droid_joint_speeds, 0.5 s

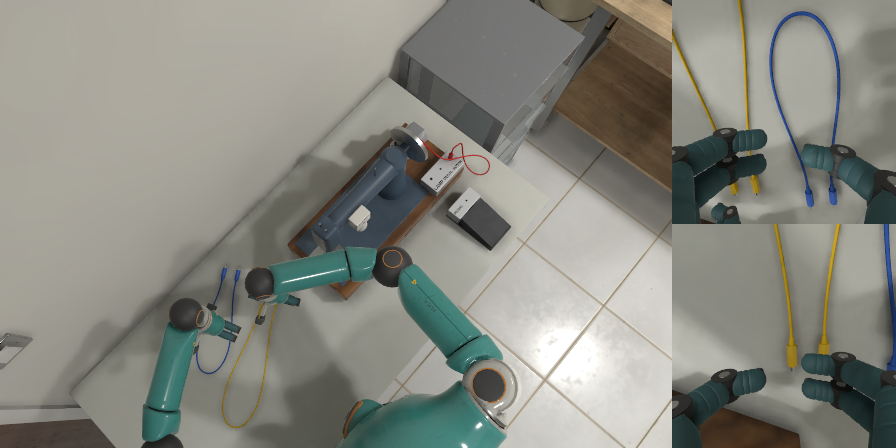R joints 99 23 -68 72 79 -92 27, 527 41 859, 2 -2 -100, 75 66 0, 27, tips 0 -23 129, 12 22 130, -12 22 130. L joints 81 54 -48 88 -99 99 81, 542 200 886, -3 -6 -100, 84 53 -6, 27, tips 0 22 129, 12 -21 131, -12 -22 131. Torso joints 434. Base. Camera 182 -14 2295, 28 -13 -95, -56 -83 -6

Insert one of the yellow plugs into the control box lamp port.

[-0.03, 0.00, 0.01, -0.02, 0.02, 0.02, -0.02, 0.78, 0.000, 0.000, 0.000, 0.000, 0.000, 0.000, 0.000, 0.000, 0.000, 0.02, -0.03, -0.05, -0.01, -0.10, 0.02, 0.29, 0.79, 0.000, 0.000, 0.000, 0.000, 0.000, 0.000, 0.000, 0.000, 0.000, 0.000, 0.000, 0.000, 0.000]
